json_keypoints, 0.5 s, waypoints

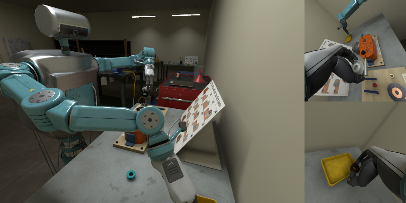R 750 -350 76, 18 13 -97, 56 -83 0, 16, tips 17 25 107, 17 67 108, 6 45 63. L 478 184 204, 0 -1 -100, -48 88 -1, 50, tips 14 -13 124, 23 -80 125, 7 -75 125. Base. Camera 728 -579 430, -26 89 -37, 96 29 3
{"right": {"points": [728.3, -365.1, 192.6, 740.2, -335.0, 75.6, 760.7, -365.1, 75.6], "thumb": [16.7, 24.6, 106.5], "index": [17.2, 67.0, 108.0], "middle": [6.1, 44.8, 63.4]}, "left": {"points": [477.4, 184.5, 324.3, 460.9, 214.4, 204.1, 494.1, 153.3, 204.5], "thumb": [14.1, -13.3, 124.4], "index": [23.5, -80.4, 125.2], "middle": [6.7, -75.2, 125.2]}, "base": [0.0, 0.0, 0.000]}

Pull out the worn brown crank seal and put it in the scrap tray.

{"right": {"points": [728.5, -364.6, 193.0, 741.4, -336.1, 76.0, 759.6, -363.0, 76.0], "thumb": [16.1, 26.0, 105.5], "index": [17.9, 62.1, 106.1], "middle": [6.1, 44.8, 63.5]}, "left": {"points": [477.7, 184.9, 324.5, 464.6, 208.2, 204.4, 490.6, 160.3, 204.6], "thumb": [14.3, -24.4, 123.4], "index": [22.3, -74.5, 124.6], "middle": [6.3, -70.7, 124.3]}, "base": [52.0, 1.9, 0.000]}
